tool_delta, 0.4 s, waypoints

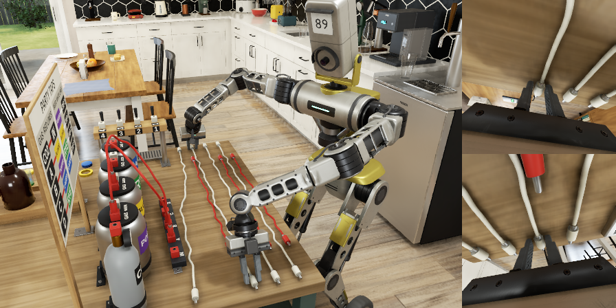R -198 757 1591, -11 91 40, -96 0 -28, 25. L 43 758 755, 12 90 -42, 96 0 28, 24. Base. Camera 1535, -1 45 89, 100 2 0

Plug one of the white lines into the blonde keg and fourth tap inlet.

R500500500500500500475 L500500500500500500476 B500500500
